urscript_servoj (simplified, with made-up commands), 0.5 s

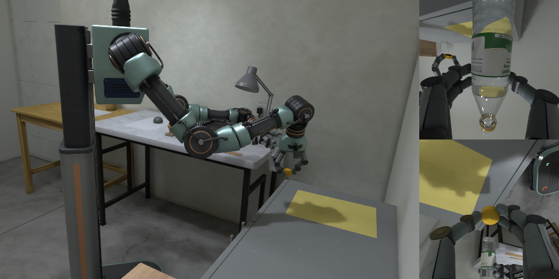R joints 33 20 80 34 -107 -162, 589 -321 935, 11 25 -96, -96 28 -4, 23, tips 0 -21 145, 12 18 146, -12 21 146. L joints 38 -10 48 -113 64 4, 677 -68 952, 32 -91 -26, 94 33 -1, 51, tips 0 36 145, 12 -32 146, -12 -32 145. Torso joints 747. Camera 30 -1219 1342, 28 92 -29, 96 -27 5
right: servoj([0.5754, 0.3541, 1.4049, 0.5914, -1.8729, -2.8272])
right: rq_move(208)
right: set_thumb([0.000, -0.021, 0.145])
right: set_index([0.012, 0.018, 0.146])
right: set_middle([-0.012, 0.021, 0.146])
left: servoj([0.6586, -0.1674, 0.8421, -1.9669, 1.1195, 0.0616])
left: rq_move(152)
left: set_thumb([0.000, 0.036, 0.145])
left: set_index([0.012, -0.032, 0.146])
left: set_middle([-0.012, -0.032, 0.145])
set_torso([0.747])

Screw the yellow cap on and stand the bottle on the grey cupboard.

right: servoj([0.8232, 0.1199, 1.2298, 0.4094, -1.9119, -2.8553])
right: rq_move(237)
right: set_thumb([0.000, -0.013, 0.142])
right: set_index([0.012, 0.013, 0.145])
right: set_middle([-0.012, 0.014, 0.144])
left: servoj([0.6554, -0.1676, 0.8501, -1.9685, 1.1218, 0.0651])
left: rq_move(182)
left: set_thumb([0.000, 0.016, 0.140])
left: set_index([0.012, -0.018, 0.143])
left: set_middle([-0.012, -0.018, 0.142])
